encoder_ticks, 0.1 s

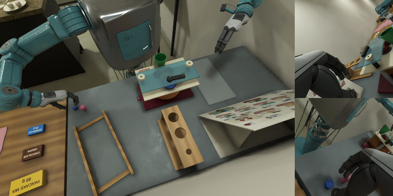R joints 135 113 -122 109 115 -95 -88, 271 -458 57, 0 0 -100, -1 100 0, 36, tips 15 21 124, 23 72 125, 6 72 125. L joints 111 76 -100 109 144 -39 -57, 496 222 201, 22 -45 -87, -37 78 -50, 36, tips 16 -21 125, 23 -72 125, 7 -72 125. Torso joints 262. Base. Camera 741 -244 603, -46 20 -87, 52 85 -8
3581,3334,664,3283,3358,962,1043,36,15,21,124,23,72,125,6,72,125,3308,2909,914,3288,3682,1609,1395,36,16,-21,125,23,-72,125,7,-72,125,262,0,0,2048

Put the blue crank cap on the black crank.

3563,3319,650,3275,3361,968,997,36,15,21,124,23,72,125,6,73,125,3309,2909,913,3288,3681,1609,1396,36,16,-21,125,23,-73,125,7,-72,125,262,0,0,2048
